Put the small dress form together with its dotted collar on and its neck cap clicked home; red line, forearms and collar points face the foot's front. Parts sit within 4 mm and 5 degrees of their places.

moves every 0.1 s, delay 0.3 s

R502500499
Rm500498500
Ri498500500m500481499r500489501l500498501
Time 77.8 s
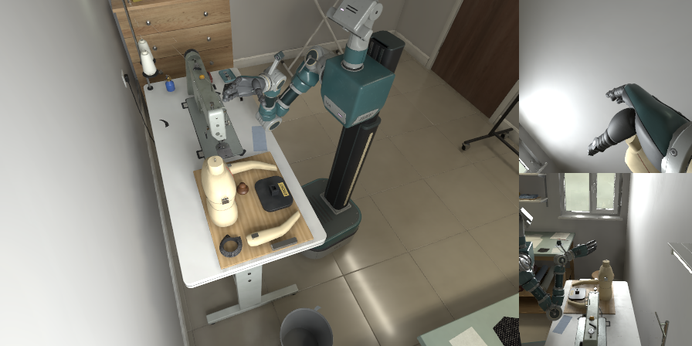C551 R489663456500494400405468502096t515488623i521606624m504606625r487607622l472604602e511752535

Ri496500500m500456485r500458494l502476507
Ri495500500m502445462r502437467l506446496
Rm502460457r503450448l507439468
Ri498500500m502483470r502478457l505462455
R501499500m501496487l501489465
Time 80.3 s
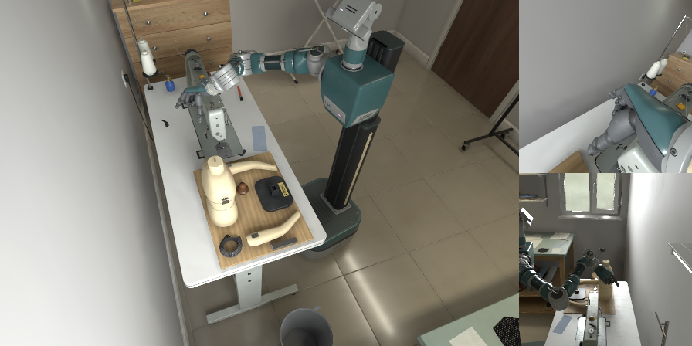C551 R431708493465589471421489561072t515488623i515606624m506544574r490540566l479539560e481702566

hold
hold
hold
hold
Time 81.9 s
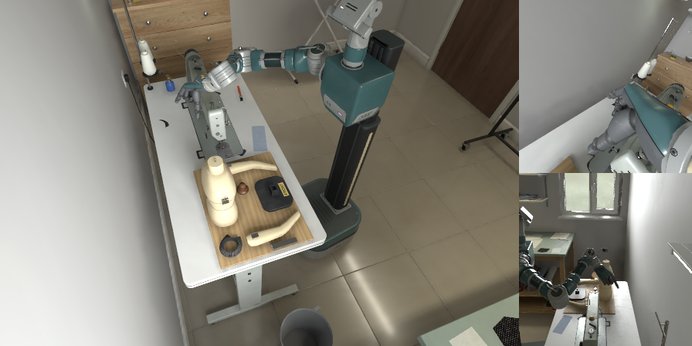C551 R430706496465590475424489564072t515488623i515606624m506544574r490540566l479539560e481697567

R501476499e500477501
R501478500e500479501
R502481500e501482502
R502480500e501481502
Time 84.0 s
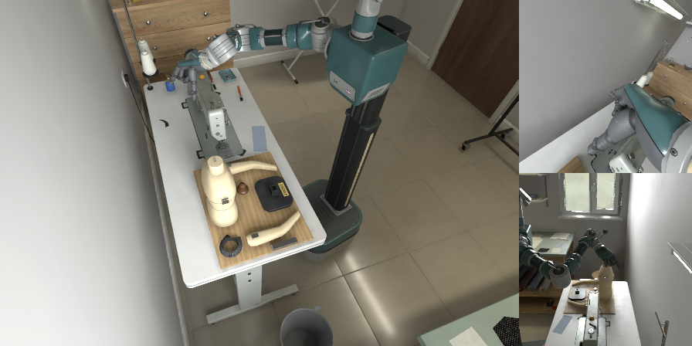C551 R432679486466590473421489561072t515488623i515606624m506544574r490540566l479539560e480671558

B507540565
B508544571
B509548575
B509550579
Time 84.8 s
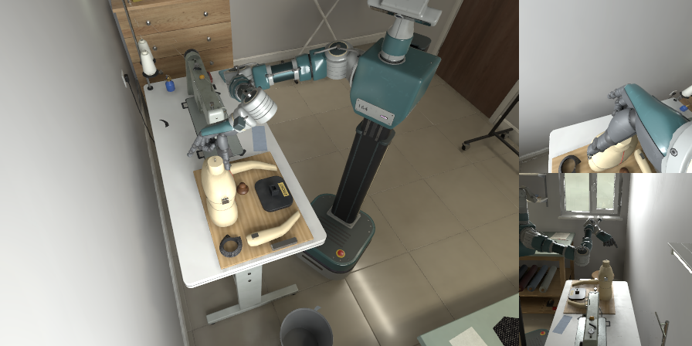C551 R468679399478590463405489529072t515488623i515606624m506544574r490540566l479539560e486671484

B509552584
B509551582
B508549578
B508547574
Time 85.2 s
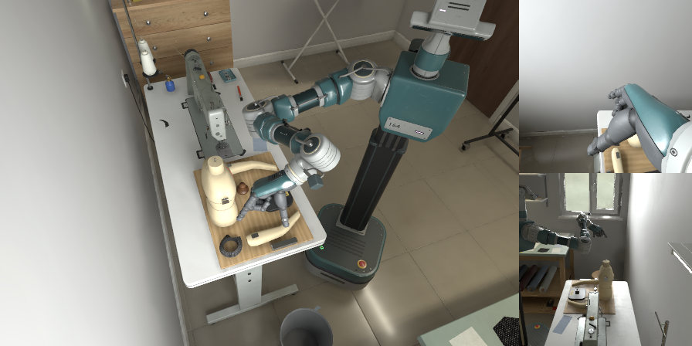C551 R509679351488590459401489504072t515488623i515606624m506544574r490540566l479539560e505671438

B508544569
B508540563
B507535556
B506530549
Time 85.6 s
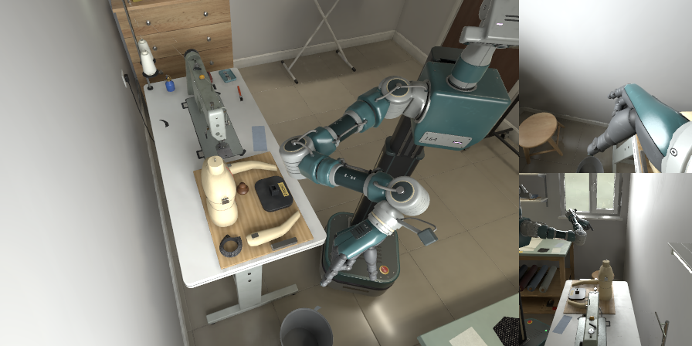C551 R557679316497590457402488481072t515488623i515606624m506544574r490540566l479539560e533671400

B505526542
B505521533
B504515524
B502509515
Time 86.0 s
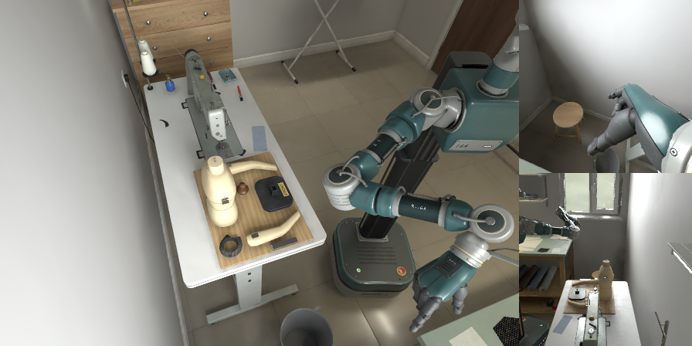C551 R597679298505590458407488465072t515488623i515606624m506544574r490540566l479539560e559671377

hold
hold
hold
hold
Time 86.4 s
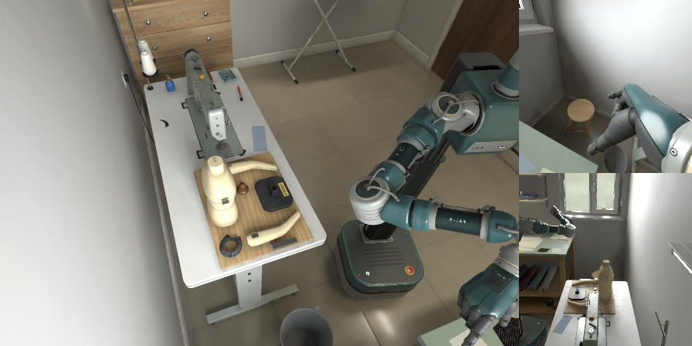C551 R616679292508590458410488458072t515488623i515606624m506544574r490540566l479539560e572671368

hold
R502499501
R499499501500501500500
R493500500499502499500
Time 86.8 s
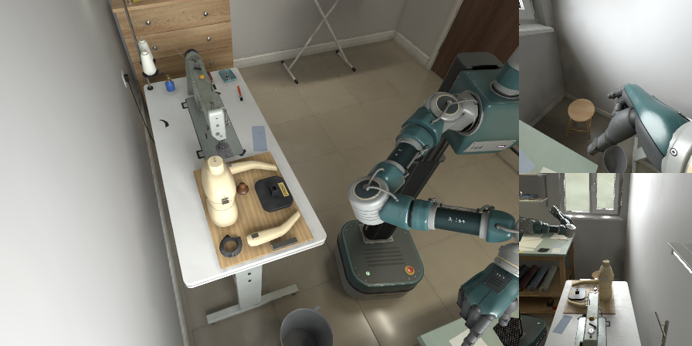C551 R615679292508590458410489458072t515488623i515606624m506544574r490540566l479539560e572671368

R486501497499504498500e497509505
R478501495498506497500e498516507
R471503494498508496500e497517509
R461505494498511496500e495518512
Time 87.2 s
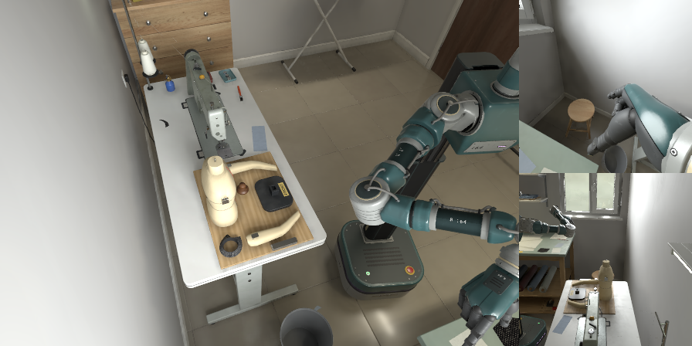C551 R614679292508590458409489459072t515488623i515606624m506544574r490540566l479539560e572671368

R450507496498513496500e493520515
R441511500498515496500e493523518
R434514505498517496500e493523520
R428517511499519497500e493523522
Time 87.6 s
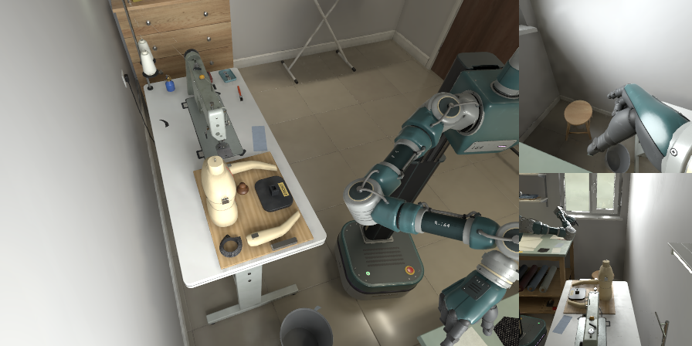C551 R602681289508589455405493470072t515488623i515606624m506544574r490540566l479539560e571678372

R423519517501520499500e492521523
R422521524502520500500e492519524
R423521530502519501500e493517525
R427520536503519501500e493515525
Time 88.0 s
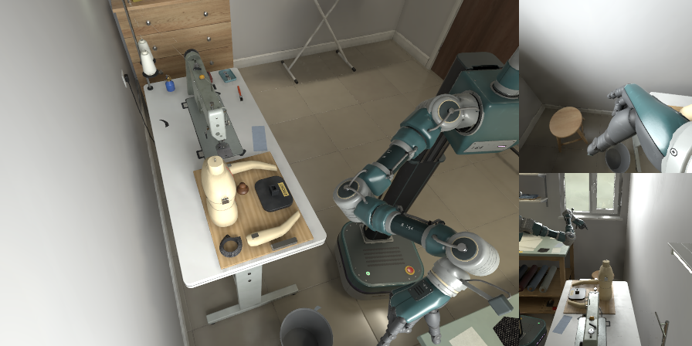C551 R574687290502588452400499493072t515488623i515606624m506544574r490540566l479539560e568687380

R433518539503518502500e493512523
R442515539503516502500e494510521
R452512536503513502500e496507517
R462509531503510502500e497505514
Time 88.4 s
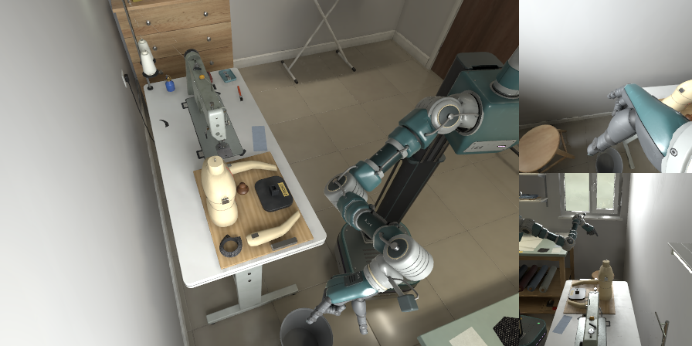C551 R541696302490589456402499521072t515488623i515606624m506544574r490540566l479539560e564694390

R473507523503508502500e497503509
R485504515502505501500e498501505
R495501507501502501500
hold
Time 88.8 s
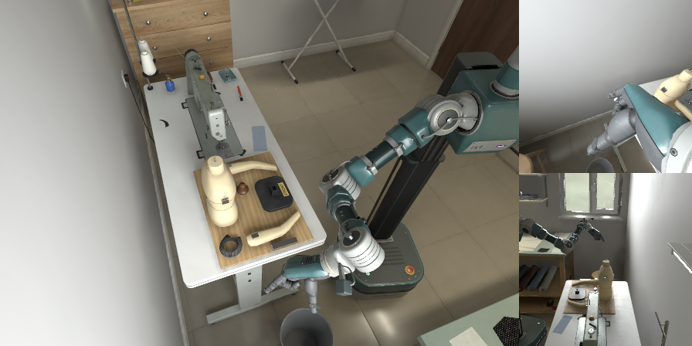C551 R518702317480591463408496539072t515488623i515606624m506544574r490540566l479539560e562698399

hold
hold
hold
hold
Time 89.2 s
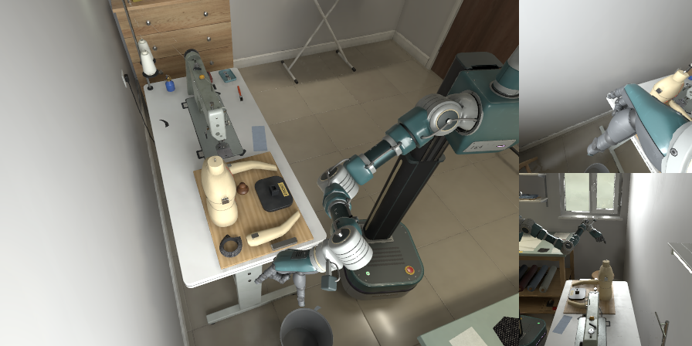C551 R514703321477591465410494543072t515488623i515606624m506544574r490540566l479539560e562698400

R501498502
R500498502
hold
hold
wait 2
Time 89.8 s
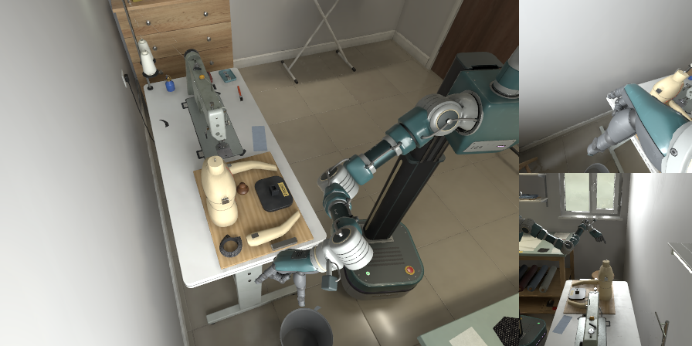C551 R514703321477591465410494543072t515488623i515606624m506544574r490540566l479539560e561698400

R503502502499501500500
R506507502498501499500e506509499
R509513502497502499500e512516499
R513519504496503498500e518523500
R515525508495505498500e523528503
R516531514494507497500e528533506
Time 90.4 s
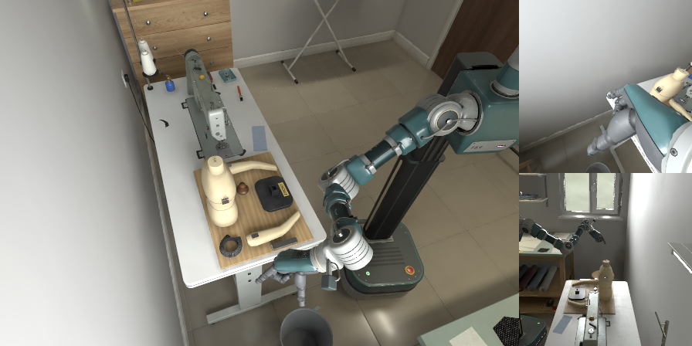C551 R515704321478591464410495544072t515488623i515606624m506544574r490540566l479539560e562700400

R515536521494510497500e533536509
R515541530495512496500e539538512
R515544539496514496500e543537516
R514545549498517497500e546534520
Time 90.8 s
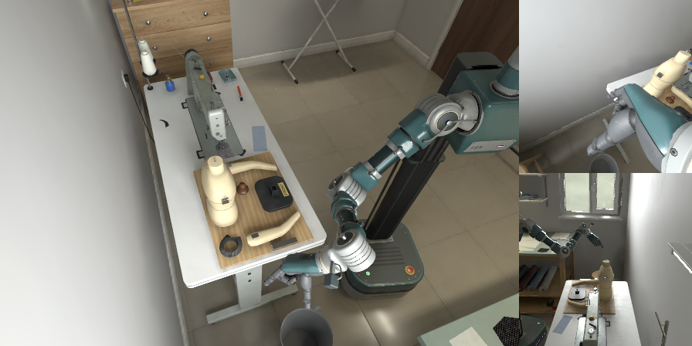C551 R520715323478589459413501550072t515488623i515606624m506544574r490540566l479539560e572711402

R513545557500519497500e548530523
R513544564501520498500e548526525
R514541569503520498500e547521526
R515537570505520499500e544516525
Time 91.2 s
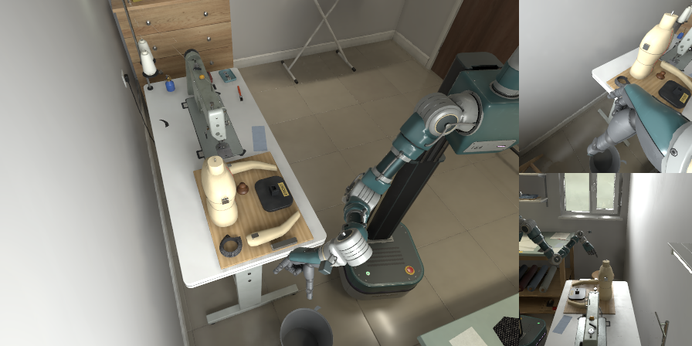C551 R526733339475587459425509566072t515488623i515606624m506544574r490540566l479539560e590727409

R516530568506518500500e540511523
R515524562507516500500e535508520
R513517552506513500500e527504516
R511512539505510500500e519502511
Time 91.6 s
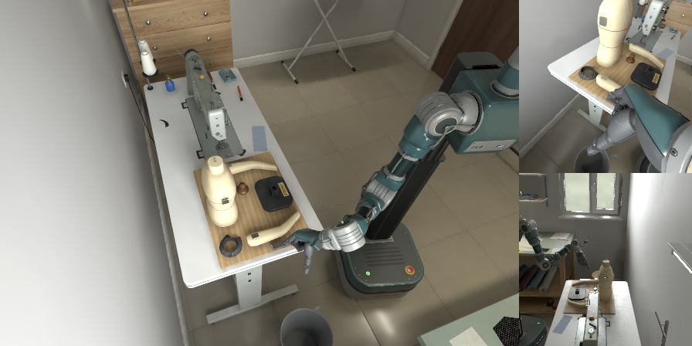C551 R531750367467589470447509584072t515488623i515606624m506544574r490540566l479539560e610737420

R507507525504506500500e512501507
R504503511502503500500
hold
R501499500
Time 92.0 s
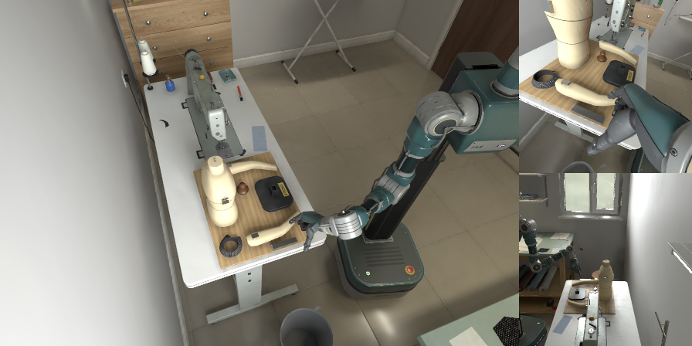C551 R537758390463591484464502593072t515488623i515606624m506544574r490540566l479539560e623739428

hold
hold
hold
hold
R501500499
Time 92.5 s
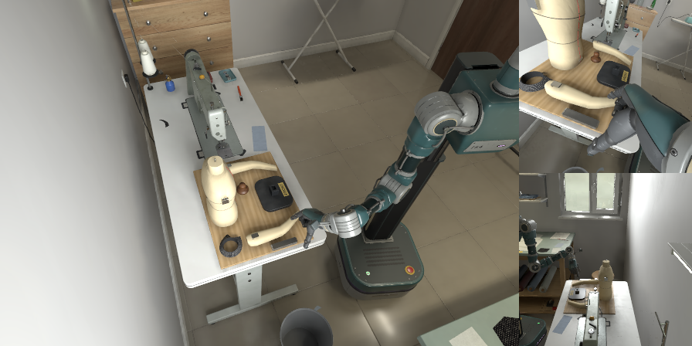C551 R537759393462592486466500594072t515488623i515606624m506544574r490540566l479539560e624739429

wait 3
R500501500t500504501i500497501
R500502500t500509502i500491502
R500502500t500511501i500489501
R501502501t500513500i500488500
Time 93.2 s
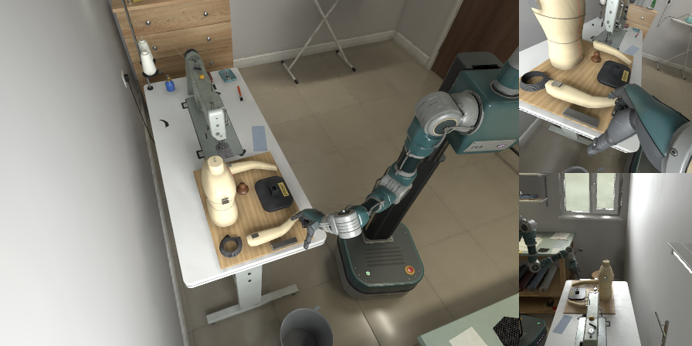C551 R537759392462592486466500594072t515488623i515606624m506544574r490540566l479539560e624739428

R501503501t500510500i500489500
R500503501t500511500i500488500
R500502500t500513500i500487500
R500502500t500511500i500488500
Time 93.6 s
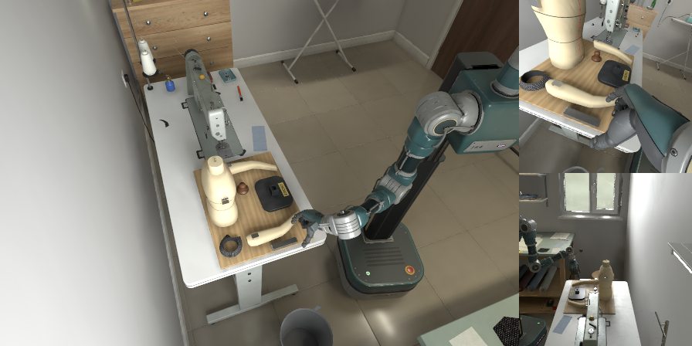C551 R537760392462592486466500594053t515500625i515593625m506544574r490540566l479539560e624739428

R500502500t500510500i500488500
R500503500t500509500i500495500
R500503500t500508500i500495500
R500503500t500502499i500495499r500500499l500500499
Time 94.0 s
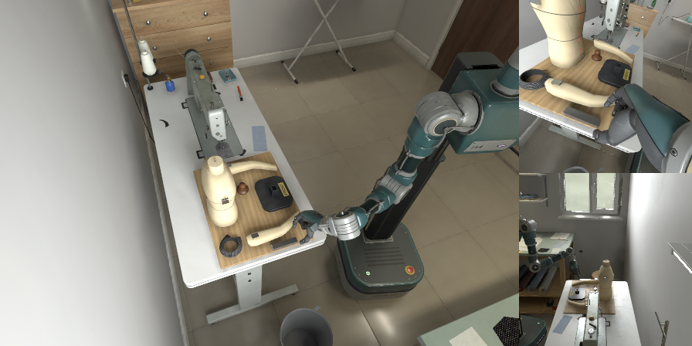C551 R537762392462592486466500594031t515515625i515577625m506544574r490540566l479539560e624739428

R500503500t500501500i500498500
R500504500t500503499i500497499
R500504500t501510498i501492498m500500498r500500498l501500498
R500504501t500501500i500499500m500500501r500500501l501500500
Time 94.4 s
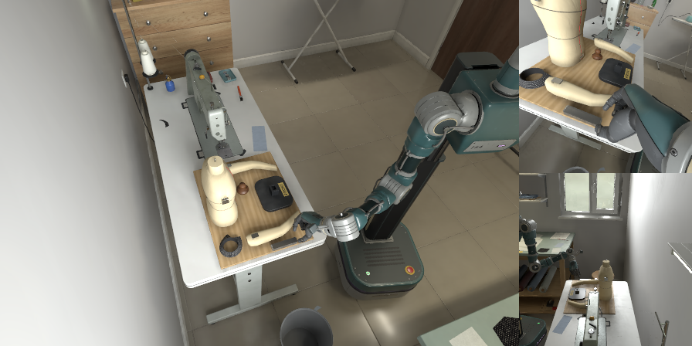C551 R536763392462592486466500594018t515524625i516569625m506544574r490540566l479539560e624739428

R500504501t500505499i500496499m500500499r500500499l501500500
R500505500t499496501i499505501m500500501r500500501l500500501
R500505500l500500501
R499505500
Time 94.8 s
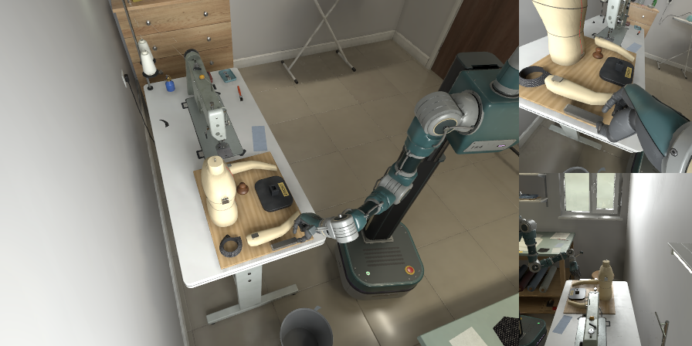C551 R536765391462592486466500594010t516529623i516564624m506543573r490540565l479539558e624739428

R499505500
R499505500
R499506500
R499506500
